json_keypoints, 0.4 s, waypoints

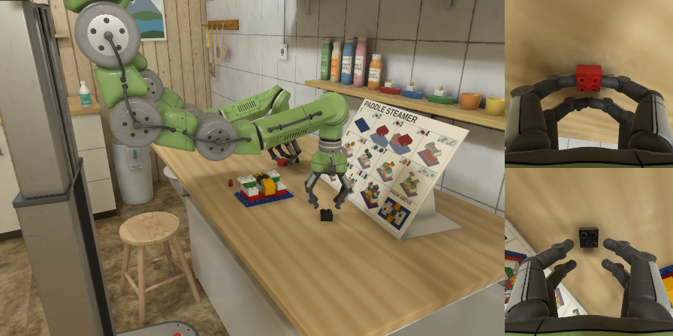R 579 -174 904, 0 1 -100, -93 37 0, 42, tips 19 -29 147, 18 29 147, -18 29 146, -18 -29 146. L 623 232 874, 19 12 -97, -52 85 0, 26, tips 19 20 131, 18 -21 130, -18 -6 130, -18 6 130. Base. Camera 132 -988 1360, 26 89 -36, 96 -29 -2
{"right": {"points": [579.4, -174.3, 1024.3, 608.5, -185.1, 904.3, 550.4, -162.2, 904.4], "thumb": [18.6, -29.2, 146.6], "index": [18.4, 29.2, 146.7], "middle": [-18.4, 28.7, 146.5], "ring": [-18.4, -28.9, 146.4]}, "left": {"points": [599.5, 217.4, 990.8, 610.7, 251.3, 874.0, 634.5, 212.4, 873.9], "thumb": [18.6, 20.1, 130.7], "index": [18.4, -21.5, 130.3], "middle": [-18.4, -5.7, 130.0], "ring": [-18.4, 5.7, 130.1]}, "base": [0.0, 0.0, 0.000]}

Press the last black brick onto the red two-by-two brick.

{"right": {"points": [578.9, -174.7, 1024.3, 608.1, -186.1, 904.4, 550.4, -162.6, 904.3], "thumb": [18.6, -29.9, 146.6], "index": [18.4, 29.1, 146.7], "middle": [-18.4, 28.9, 146.5], "ring": [-18.4, -28.9, 146.3]}, "left": {"points": [571.6, 175.0, 1051.1, 586.4, 202.1, 934.1, 602.3, 176.0, 934.0], "thumb": [18.8, -1.3, 118.6], "index": [18.4, 9.3, 110.2], "middle": [-18.4, 22.3, 107.1], "ring": [-18.4, -22.3, 107.1]}, "base": [-0.4, 0.1, 0.000]}
